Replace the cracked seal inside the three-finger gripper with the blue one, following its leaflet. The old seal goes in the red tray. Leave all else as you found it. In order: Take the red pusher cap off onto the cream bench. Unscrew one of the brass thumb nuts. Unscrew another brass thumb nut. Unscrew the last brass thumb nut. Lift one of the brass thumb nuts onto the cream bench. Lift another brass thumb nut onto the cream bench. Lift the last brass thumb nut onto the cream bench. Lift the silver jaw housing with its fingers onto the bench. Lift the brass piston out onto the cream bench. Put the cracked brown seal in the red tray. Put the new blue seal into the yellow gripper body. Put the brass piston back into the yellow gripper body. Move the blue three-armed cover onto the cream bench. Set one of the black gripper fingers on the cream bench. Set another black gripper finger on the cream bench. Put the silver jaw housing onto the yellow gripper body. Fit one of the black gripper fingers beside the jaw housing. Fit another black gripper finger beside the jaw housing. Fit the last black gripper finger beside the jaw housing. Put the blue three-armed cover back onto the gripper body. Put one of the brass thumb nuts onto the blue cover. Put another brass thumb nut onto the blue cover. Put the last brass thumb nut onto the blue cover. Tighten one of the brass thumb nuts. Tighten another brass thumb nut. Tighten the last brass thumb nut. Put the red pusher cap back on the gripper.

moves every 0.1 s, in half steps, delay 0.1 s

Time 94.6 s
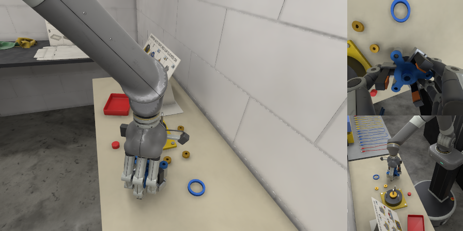C537 R487613333500600499483499401116t500433675i530548678m500572678r470546678e419474319

R498532499
R500522500t500539497i500480497m500477501r500479496
R498508499t500513500i500493499m500492501r500493499
R498498499t500499500i500501500m500501500r500501500
Rt500498500i500502500m500502500r500502500
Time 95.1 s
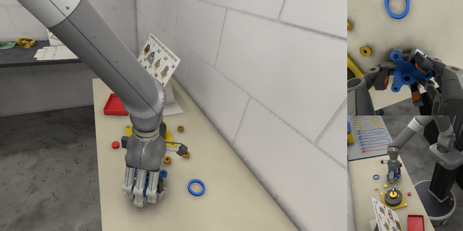C537 R487619333500600498483498401120t500430675i530549678m500573678r470548678e422477322

Rt500498500i500503500m500503500r500503500
Rt500497500i500504500m500504500r500504500
Rt500492500i500522500m500511500r500522500
Rt500484500i500525500m500511501r500527500
Rt500487501i500526500r500527500
Rm500506500
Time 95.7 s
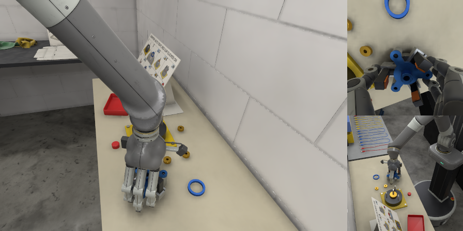C537 R487619333500600499483499401144t500419675i530571678m500586678r470571679e422477321

Ri500507500
Rt500501500m500501500
Rm500496500
Rt500501500m500494500
Rm500494500
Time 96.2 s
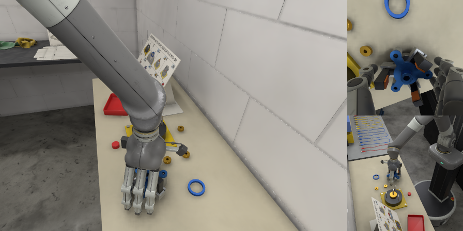C537 R487619333500600499483499401144t500416676i530582678m500583678r470582678e422477321

Rm500496500
hold
R500496500t500499500i500501500m500501500r500501500
R500478500
R500456500t500496500i500504500m500504500r500504500
R500436500503500499500
R500426500m500502500
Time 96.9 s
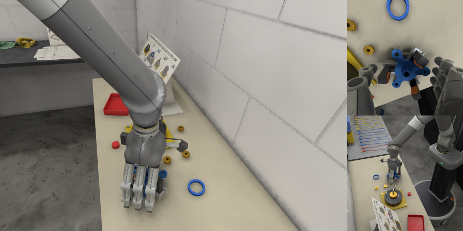C537 R487612333500600499483499401149t500413676i530585678m500585678r470585678e417473317

R500436500
R500456500
R500478500
hold
hold
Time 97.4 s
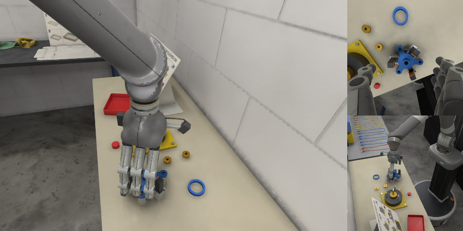C537 R487599333500600500483500401152t500411676i530587678m500586678r470587678e412469313

hold
Ri500502499r500502499
Rt500499500i500512496m500502500r500512495
Rt500498500i500524489m500503500r500523490
Rt500497500i500527486m500503500r500527486
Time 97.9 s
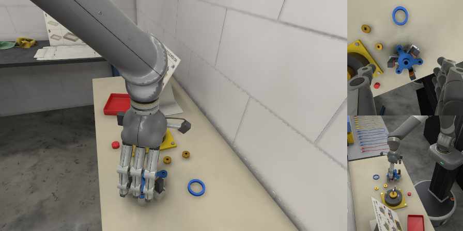C537 R487599333500600500483500401153t500410676i530598674m500588678r470598674e412469313

Rt500497500i500524485m500502500r500525485
Ri500516488r500517488
Ri500509493
hold
hold
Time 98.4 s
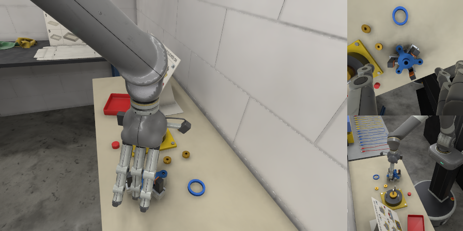C537 R487599333500600500483500401153t500407676i530625657m500591678r470624657e412469313

R500490514500496500500t500505500m500494500
R498480529500492500500t500509500m500490500
R498478544500488500500t500512500m500488500
R497480553499486502500t500511500m500489500
R497484557497484501500t500509500m500488500
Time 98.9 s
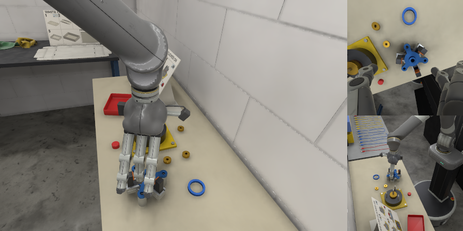C537 R487595342500600500492500400134t500419676i530625657m500577678r470624658e411469314

R496486559498484499500t500507500m500489500
R496488559500484500500t500506500m500489500
R497490557500484500500t500506499m500488500
R497490557500484500500t500507499m500488500
R497490557500484500500t500508499m500488500
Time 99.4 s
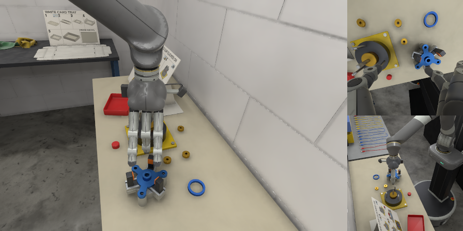C537 R486591358500600498507498400106t500429676i530625657m500559678r470624658e410472320

R496492559500484500500t500509500m500488500
R496494559500484500500t500509500m500488495
R497496557500484500500t500510500m500488490
R497498557500484500500t500510500m500487483
R496500559498484499500t500510500m500489487
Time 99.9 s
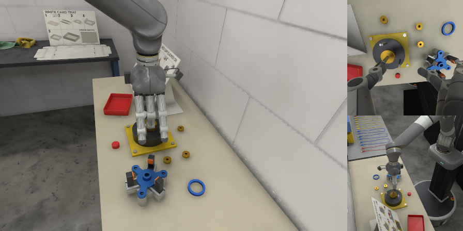C537 R485590375501600497523497403073t500442676i530625657m500538668r470624658e412476327

R496502559498484499500t500510499m500490492
R497508550500486500500t500512493m500490498
R499516539500488500500t500512488m500494499
R499534523t500512484m500495500
R499548509t500512488m500498500
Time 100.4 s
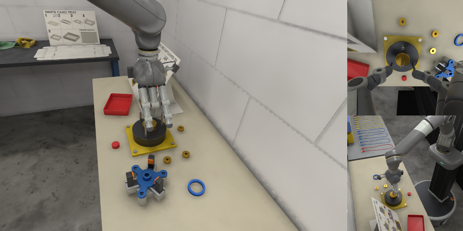C537 R484594387501600496534496406042t500460665i530625657m500526660r470624658e414481335

R500544500t500509493
R501532498t500507498
R501516498t500505500
Rt500505501
hold
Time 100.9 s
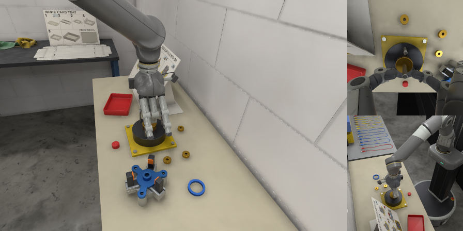C537 R484602387501600496534496406030t500471658i530625657m500524660r470624658e415484337

Rt500504500m500496500
Rt500504500m500495500
Rt500504500m500495500
Rt500504500m500495500
Rt500504500m500495500
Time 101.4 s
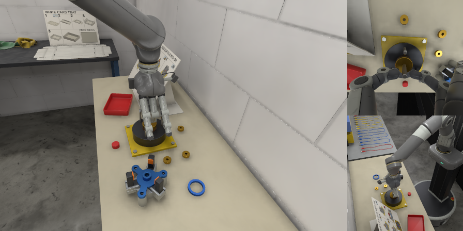C537 R484602387501600496534496406019t500477658i530625657m500519660r470624658e415484337

Rt500504499m500495500
Rt500504499m500495500
Rt500504500m500495500
Rt500504500m500495500
Rt500501499m500497498
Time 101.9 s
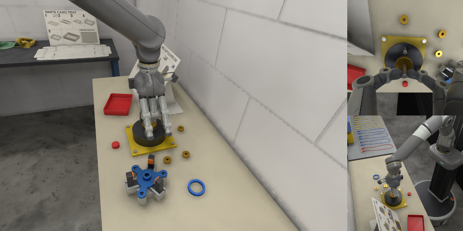C537 R484601387501600496534496406009t500481659i530625657m500513661r470624658e415484337

Rt500505496i500497503m500490494r500497502
Rt500509494i500493506m500484489r500494505
Rt500510494i500491508m500482489r500491507
Rt500511494i500492506m500482489r500493505
Ri500492506m500482490r500495503
Ri500494505r500499501
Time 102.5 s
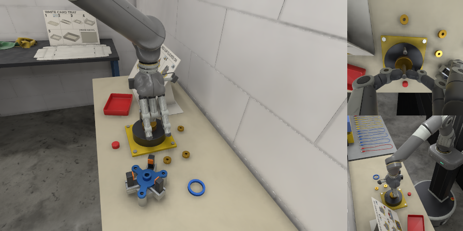C537 R484602387501600496534496406006t500482657i530613667m500511659r470609670e415484337

Rr500501499
hold
Ri500498501
R498492499i500496502
R498480499i500495503
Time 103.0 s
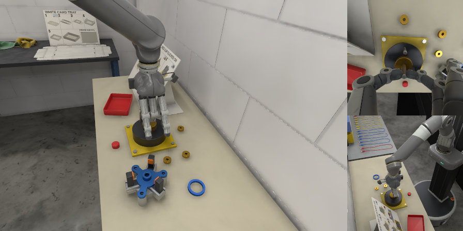C537 R484602387501600496534496406006t500482657i530607670m500511660r470603673e415483337

R500462500i500495503r500505497
R500442500i500495503
R502434501
R502438501
R518454497
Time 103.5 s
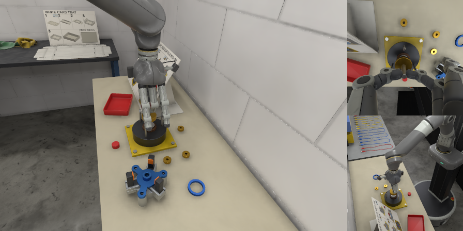C537 R484588387502600497534496406006t500482657i530601674m500511660r470607671e412479332

R544472495
R570492490
R586510488
R591524487
R590534486
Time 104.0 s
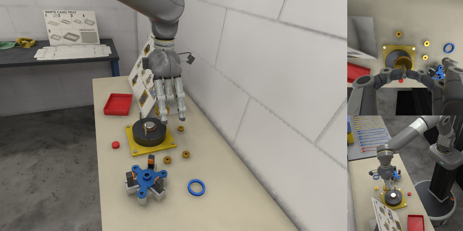C537 R501585385501600496534496406006t500482657i530600674m500511660r470608671e424487335

R584546487
R575558491
R562570492
R545582493
R527580496
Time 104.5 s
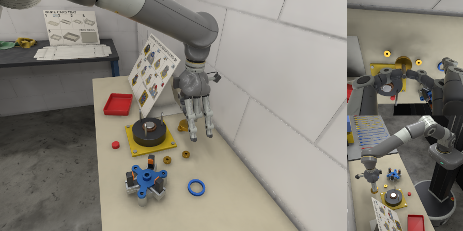C537 R521601382501600496534496406006t500482657i530600674m500511660r470608671e440504339

R513566499
R502548501
R497530501
R497516501t500506497m500491495
Rt500499500m500499500
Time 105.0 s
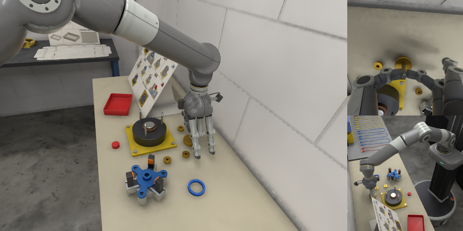C537 R524616381501600496534496406006t500482657i530600674m500511660r470608671e443509341

Rt500498500m500501500
Rt500497500m500502500
Rt500497500m500503500
Rt500492500i500507496m500510500r500505497
Ri500513491m500512499r500511492
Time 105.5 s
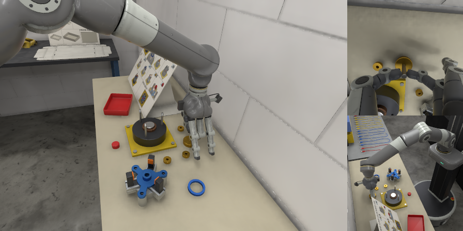C537 R524616381501600496534496406013t500479658i530600674m500515660r470608670e443509341

Rt500496500i500514491m500508500
Ri500513490r500506495
Ri500512491r500505495
Ri500509493r500507494
Ri500506495r500507494
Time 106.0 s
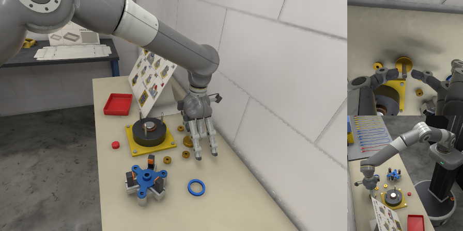C537 R524616382501600496534496406028t500473657i530621660m500524660r470618662e443509341

hold
Rr500502498
hold
R500488500
R500468500
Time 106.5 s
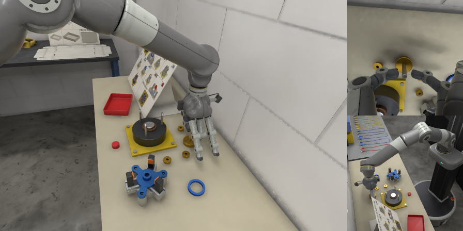C537 R524615382501600496534496406028t500473658i530624657m500524660r470625657e443508341

R494448501t500499500m500501500
R485436502502498501500
R466436505t500493500m500507500
R444444507502500501500
R427456510t500493501m500507500
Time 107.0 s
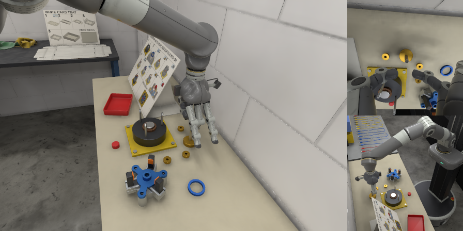C537 R516600383501600498535498406037t500469658i530624657m500529660r470625657e435497338

R419466512502500501500t500492504m500508504
R416476513502500504500t500495501m500505502
R414484512502500504500t500494506m500507507
R417494511503500502500t500495506
R423502510
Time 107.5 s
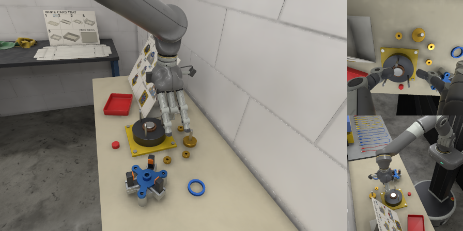C537 R493594386500600501535501406057t500460663i530624657m500540667r470625657e419483334

R438514508501500503500
R463528505
R486538503
R497540501
R500530500
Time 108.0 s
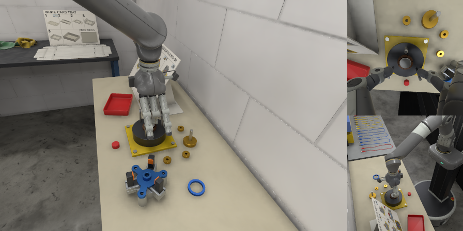C537 R484602388499600502535502406059t500458666i530624657m500540668r470625657e416483335

hold
hold
hold
hold
R501524498
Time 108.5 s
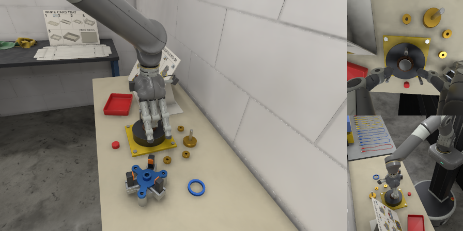C537 R484603387499600502535502406059t500458666i530624657m500540668r470625657e417483336

R499548497
R501548498
R500534500t500502498m500497496e515510502
R498520499t500502499m500497500r500499501e510504499
R501512498t500503498i500497503m500495499r500494505e503504502
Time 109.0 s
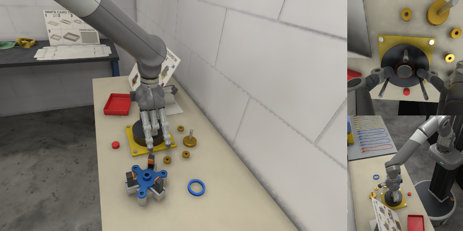C537 R484613387499600502535502406055t500460665i530624657m500538666r470625657e420487338

R501510498t500503495i500500499m500496494r500500501
R500512500t500503494i500501499
R500512500t500502497m500497495r500503497
Rt500499504i500501500m500500502r500501500
Rt500501505i500493506m500497503r500495505
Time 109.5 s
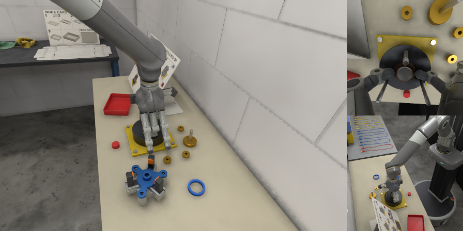C537 R484615387499600502535502406050t500462660i530625656m500535661r470624657e420487338

R501504498500500500500t500501504r500493506
Rt500503499i500491507m500496498r500493506
Rt500504498i500496503r500492506
Ri500498501r500492506
Rm500496498r500492505
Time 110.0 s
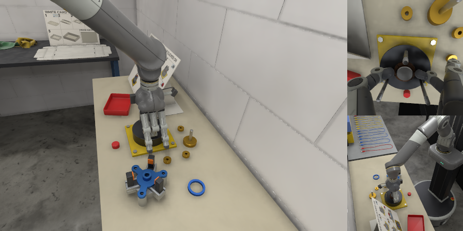C537 R484615387499600503535503406049t500462661i530610669m500534661r470613666e420487338

Rt500503499i500502499r500494504
Rr500495503
Ri500504497r500494503
hold
Rt500505497m500495498r500496502
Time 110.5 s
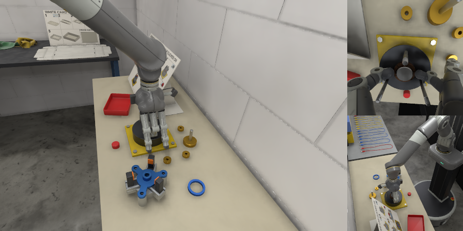C537 R484615387499600503535503406049t500462660i530607671m500534661r470603672e421487338

R501502498r500497502
Rt500503498i500503498m500496499r500498501
R500500500t500501500i500502499m500499500r500500499
Rt500499502i500501499m500501501r500502499
Rt500498504m500502502r500502499
Rt500496506m500504504
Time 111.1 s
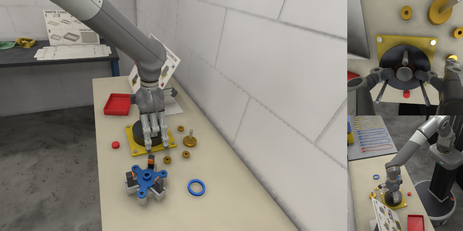C537 R484615387499600502535502406050t500461660i530607671m500534660r470603672e420487338

Rt500496506i500498502m500504505
R500504500i500497502
Rm500504504
Rt500495502i500499501
Rt500496500m500505503
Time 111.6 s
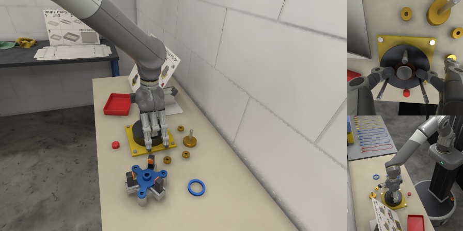C537 R484614387499600503535503406052t500462664i530604672m500536665r470603672e420487338

Rt500497499i500501499m500505503
Rt500498498i500502499
R498506499m500506503
R498486499t500499500
R500464500500500500500t500498503i500506496m500509506r500504498
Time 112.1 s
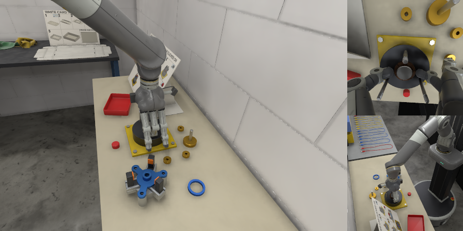C537 R484613387499600502535502406056t500459662i530604673m500538666r470603672e419486338

R499452502498500499500t500498504i500508494m500503503r500513492
R499454502t500499503i500514490m500499500r500515490
R499474502497500501500i500511492m500496499r500515489
R500492500m500497499r500510492
Ri500510491r500507495
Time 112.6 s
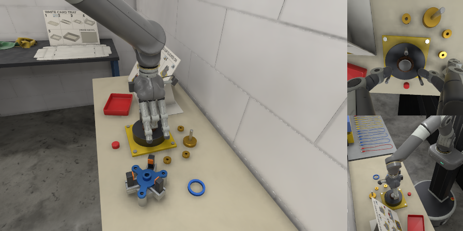C537 R483604387500600500535500406062t500457667i530615665m500542669r470619661e417484336

hold
R500504500i500509492
R501524498503500499500i500509492r500500499
R502542497504500500500r500502498
R502544497i500505496r500503497
